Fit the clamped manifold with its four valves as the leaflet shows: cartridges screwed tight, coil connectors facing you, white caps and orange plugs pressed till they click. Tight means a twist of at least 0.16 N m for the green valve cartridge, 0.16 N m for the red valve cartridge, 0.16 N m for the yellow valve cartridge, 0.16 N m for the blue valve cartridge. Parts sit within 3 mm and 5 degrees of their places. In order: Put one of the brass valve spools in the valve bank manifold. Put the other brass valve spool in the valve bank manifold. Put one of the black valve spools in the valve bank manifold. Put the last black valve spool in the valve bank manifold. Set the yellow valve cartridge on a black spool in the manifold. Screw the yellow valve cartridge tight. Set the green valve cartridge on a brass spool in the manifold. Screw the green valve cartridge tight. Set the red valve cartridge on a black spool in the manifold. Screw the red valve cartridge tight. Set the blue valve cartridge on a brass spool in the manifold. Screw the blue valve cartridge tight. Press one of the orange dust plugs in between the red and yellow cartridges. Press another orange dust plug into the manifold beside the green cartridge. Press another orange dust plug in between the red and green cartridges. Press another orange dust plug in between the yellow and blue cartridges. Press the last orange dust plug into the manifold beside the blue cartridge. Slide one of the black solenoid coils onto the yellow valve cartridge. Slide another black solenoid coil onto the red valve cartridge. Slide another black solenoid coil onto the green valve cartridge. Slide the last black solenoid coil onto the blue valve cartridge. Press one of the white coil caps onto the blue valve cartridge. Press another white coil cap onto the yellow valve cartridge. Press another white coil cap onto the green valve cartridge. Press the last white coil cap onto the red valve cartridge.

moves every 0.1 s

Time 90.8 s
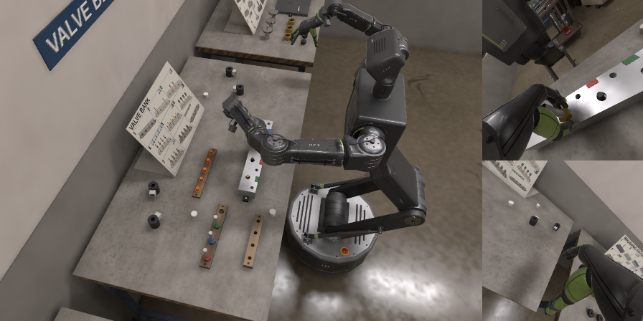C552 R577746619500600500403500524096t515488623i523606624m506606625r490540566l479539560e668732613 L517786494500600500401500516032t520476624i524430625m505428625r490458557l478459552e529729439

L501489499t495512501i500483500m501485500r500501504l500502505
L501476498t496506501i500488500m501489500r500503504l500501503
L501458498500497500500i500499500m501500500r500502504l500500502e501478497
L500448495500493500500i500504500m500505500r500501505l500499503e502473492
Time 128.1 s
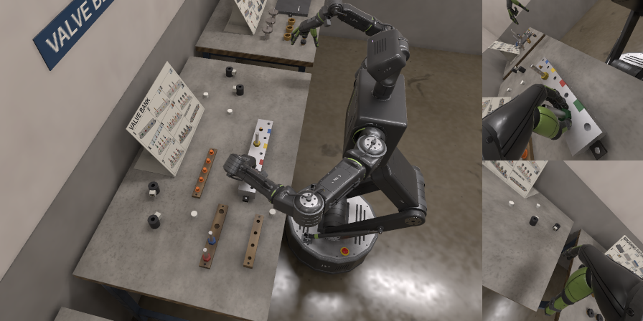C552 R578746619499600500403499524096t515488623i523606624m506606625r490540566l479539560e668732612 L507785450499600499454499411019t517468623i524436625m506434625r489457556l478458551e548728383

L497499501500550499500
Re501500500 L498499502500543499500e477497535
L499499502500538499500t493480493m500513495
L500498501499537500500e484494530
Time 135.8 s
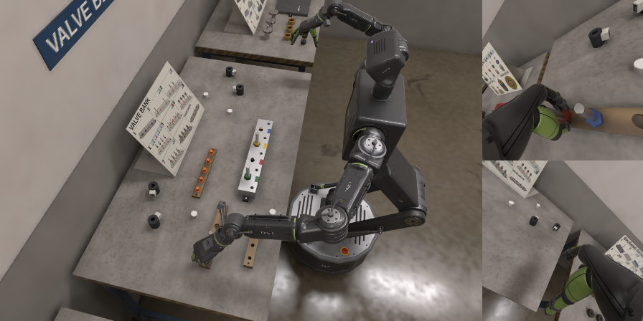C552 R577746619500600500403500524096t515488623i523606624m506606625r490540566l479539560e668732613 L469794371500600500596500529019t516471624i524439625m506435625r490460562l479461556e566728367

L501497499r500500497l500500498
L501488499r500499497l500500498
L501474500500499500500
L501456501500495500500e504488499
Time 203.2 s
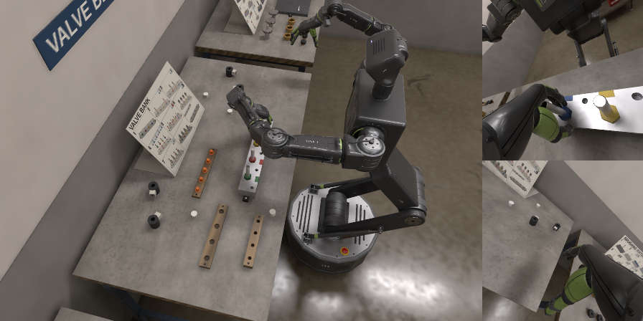C552 R577746619500600500403500524096t515488623i523606624m506606625r490540566l479539560e668732613 L521785517499600499407499463038t515479625i524426625m507426625r490459562l478460556e530731448

L502498499501444499500l501501504e495494443
L502498499501444499500r500500502
L502498500501448499500t500501500
L502498500501455500500r500501501e504474472
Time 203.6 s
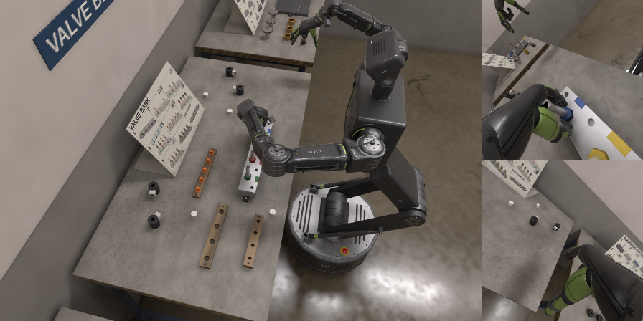C552 R577746619500600500403500524096t515488623i523606624m506606625r490540566l479539560e668732613 L522785517500600499461499408038t515479625i524427625m506426625r490459565l479461559e529727426

L502499500501459500500e505463485
L501499500501464500500r500501501
L501499499501470500500
L501499499500473500500
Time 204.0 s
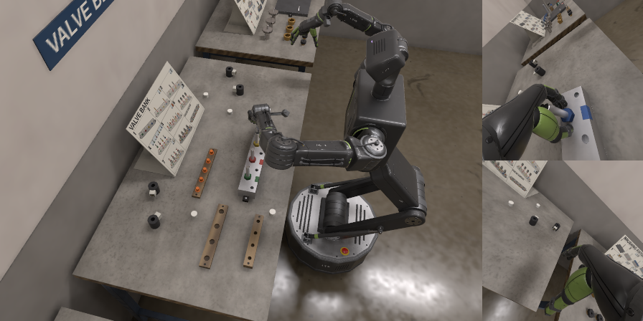C552 R577746619500600500403500524096t515488623i523606624m506606625r490540566l479539560e668732613 L522785517500600500510500401038t515480625i524427625m506426625r490460566l479461559e531712422

L501499499500474500500e506472510
L501499499500472500500e502490506
L501499499501469500500e496513500
L500498500501466500500e493526501
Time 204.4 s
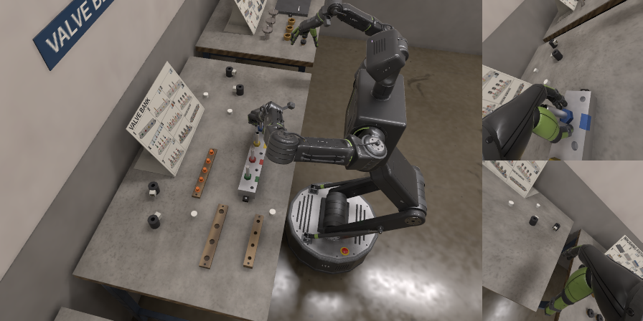C552 R577746619500600500403500524096t515488623i523606624m506606625r490540566l479539560e668732613 L523785517501600499551499414038t515480625i524427625m506426625r490460566l479461559e532708424

L498498499501463500500e492531507
L499499499501455500500
L500498500500448500500
L502499501500445500500
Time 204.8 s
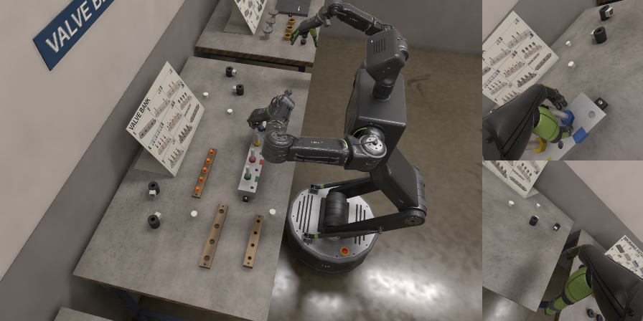C552 R577746619500600500403500524096t515488623i523606624m506606625r490540566l479539560e669732612 L522785517501600500594499466038t515480625i524427625m506426625r490460566l479461559e529717432

L502499500500444500500e502505552
L502500499499444500500t500499500e506500552
L502500498499445500500
L501499499499445500500e510507544
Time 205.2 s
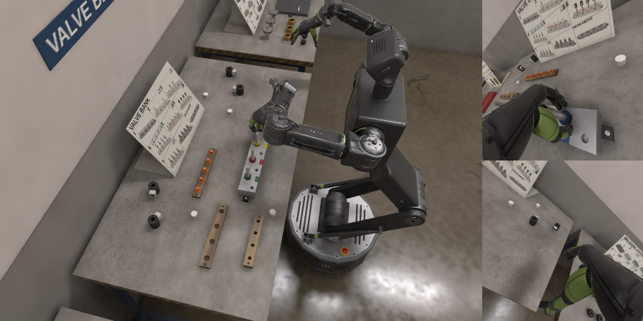C552 R577746619500600500403500524096t515488623i523606624m506606625r490540566l479539560e668732613 L522785517500600501589500547038t515479625i524427625m506426625r490460566l479461559e531719453

L501500499499445499500e510519540
L502500499499445499500e510520533
L502500498499452499500
L502499499500473500500
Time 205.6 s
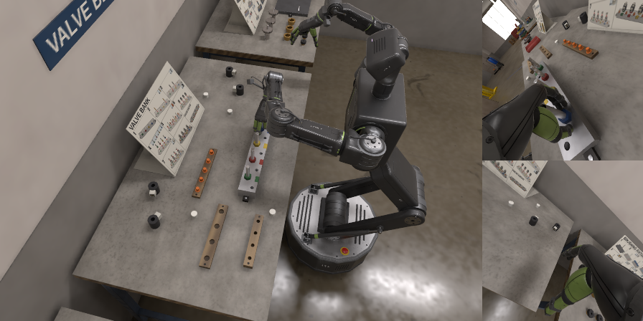C552 R577746619500600500403500524096t515488623i523606624m506606625r490540566l479539560e669731612 L522785517500600500534500594038t515479625i524427625m506426625r490460566l479461559e535724466

L501499499
hold
L501499499500500500500
L501499499
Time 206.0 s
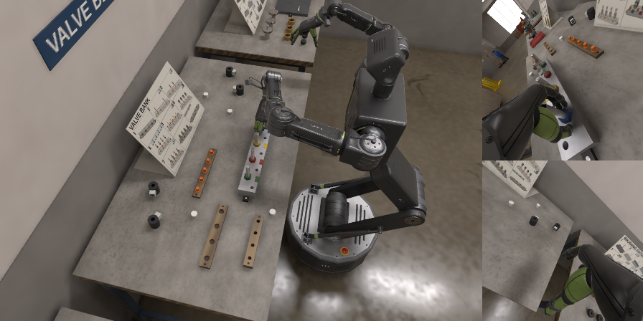C552 R577746619500600500403500524096t515488623i523606624m506606625r490540566l479539560e669731612 L522785517500600500531500595038t515479625i524427625m506426625r490460566l479461559e536724467

hold
L500499499500501500500t500494500i500504500m500505500
L500499499500503500500
L501500499500504500500t500494500i500504500m500505500
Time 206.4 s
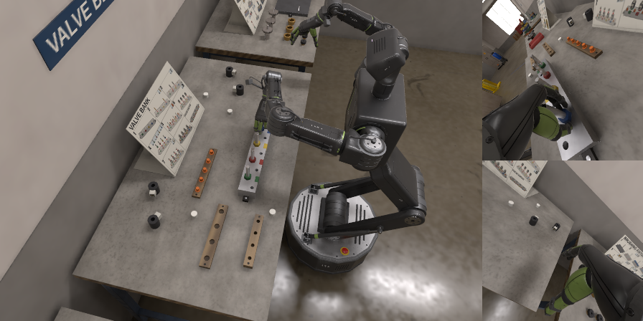C552 R577746619500600500403500524096t515488623i523606624m506606625r490540566l479539560e669731612 L522785517500600500534500594029t515474625i524430625m506431625r490460566l479461559e536724468

Lt500495500i500504500m500505500
Lt500495500i500504500m500505500
Lt500495500i500504500m499500500
Lt500497499i500501500m500502499
Lt501487496i499505499m500506498r500500498l500499499
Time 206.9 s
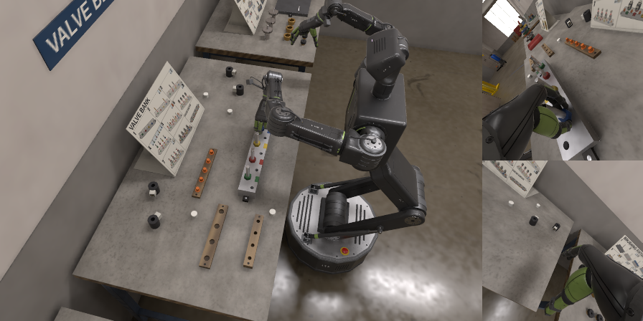C552 R577746619500600500403500524096t515488623i523606624m506606625r490540566l479539560e669731612 L522785517500600500535500594024t515472625i524433626m506432626r490460566l479461559e536724467

L500499499500507500500t502478492i498509497m500512496r500500497l500500497
L500499498500527500500t503475491i498512496m499513495
L500499498501545500500r500500497l501500497e492491478
L499498498501553501500t501476491m500513495r500500497e491485469
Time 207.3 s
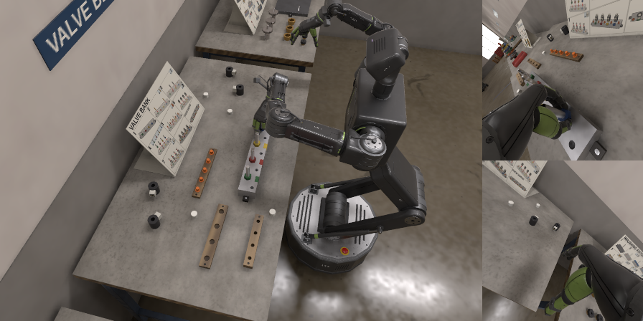C552 R577746620500600500403500524096t515488623i523606624m506606625r490540566l479539560e668732612 L522786517501600500567500575019t517469624i523436624m505434625r491460563l479461556e534721462

L499498498500553501500t500476491l501499498
L498498498500553501500t499476491r500500497l500500498
L497498498500553500500
L497498498500554500500i499508498r499500497l500500498
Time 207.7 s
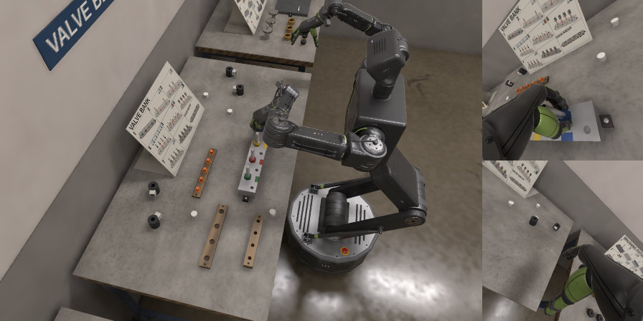C552 R578746619499600500403499524096t515488623i523606624m506606625r490540566l479539560e668732613 L523786517501600500600499504019t517470624i523437624m506435625r491460559l479461554e530717445

L496498498500554501500
L496498498501554501500e501497454
L496498498501552501500t498475491r500499499l500499499
L495498499501545501500
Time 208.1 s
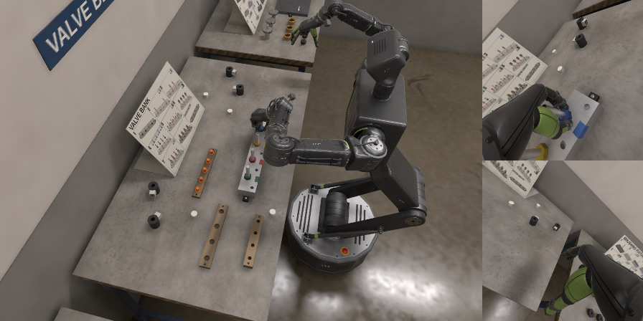C552 R578746619499600500403499524096t515488623i523606624m506606625r490540566l479539560e668732613 L523786517501600499572499430019t518470624i524437625m507436625r490460558l479460552e530716426

L495499499500538500500
L496499499500535500500t496475490m499510496r500499499l500499499
L495499499501534500500
L495498499501532500500
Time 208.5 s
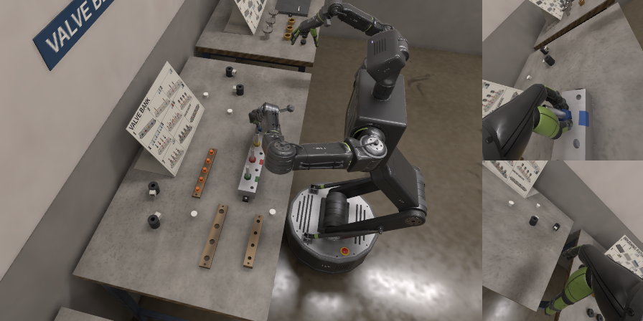C552 R578746619499600500403499524096t515488623i523606624m506606625r490540566l479539560e668732613 L523786516501600498525498403019t518470624i524437625m506436625r490459557l478459551e531717420

L495498500501532500500t495475491m500511496r500498499e497527499
L495498500501535500500e496539504
L495498499502539500500e496534512
L495498500501543500500e497523522
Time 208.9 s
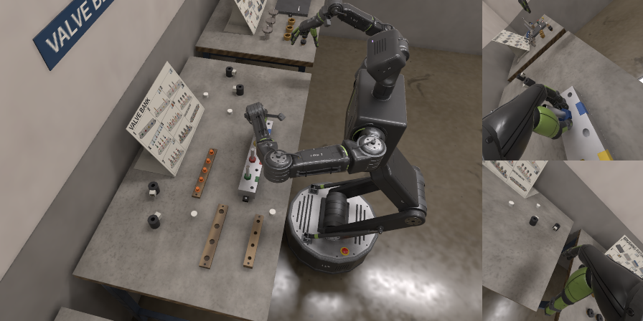C552 R578746619499600500403499524096t515488623i523606624m506606625r490540566l479539560e668732613 L523786516500600499473499404019t518469624i524436625m506435625r490457556l478459551e530729421

L496499501501548500500e496518537
L496499501501552499500t494476491m500512495e498510546
L497499501500554499500
L498499501500551499500
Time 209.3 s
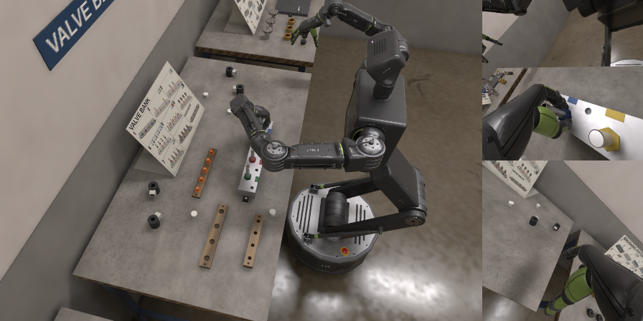C552 R577746619499600500403499524096t515488623i523606624m506606625r490540566l479539560e668732613 L522785516500600499414500448019t517468624i524435625m506434625r490457556l478459551e529734439

L499499501500545499500
L500499501500538500500t493478491
L500499501500536500500e510493539
Re499500500 L501498500500533500500t489478491i499510497m500513495
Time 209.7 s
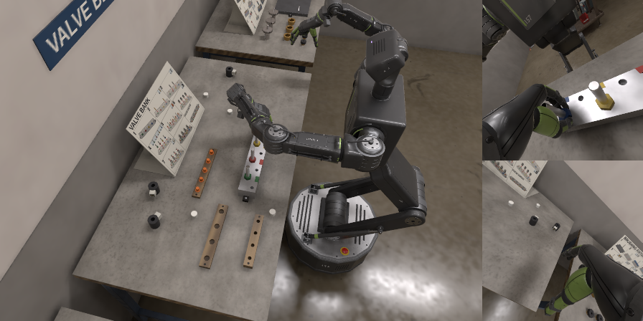C552 R577746619500600500403500524096t515488623i523606624m506606625r490540566l479539560e668733613 L522785516500600500400500506018t521467624i524435625m506434625r490457556l478459551e532733457

L501498500500524500500
L501499500500516500500
L501498500500513500500t486479491
L501499499500499500500
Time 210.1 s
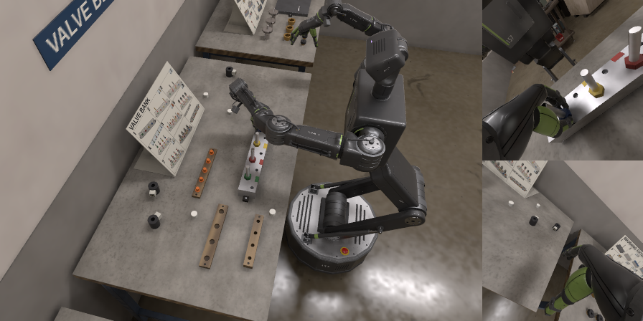C552 R577746619500600500403500524096t515488623i523606624m506606625r490540566l479539560e668732613 L522785516500600500405501533017t522467624i524435625m505434625r490457556l478459551e534732465

hold
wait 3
Lt489482493i499508498m501511496
L501500499t495493497i499503499m501505498
Lt500501500i500499500m500499500
